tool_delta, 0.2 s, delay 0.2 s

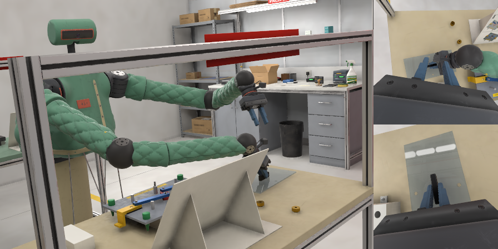R 289 576 1746, 39 80 45, 75 0 -66, 14. L 291 342 1750, 24 84 -49, -90 0 -43, 36. Base. Camera 616, -1 18 98, 100 8 0

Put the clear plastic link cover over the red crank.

R498481414499501501486 L500501499 B500500500
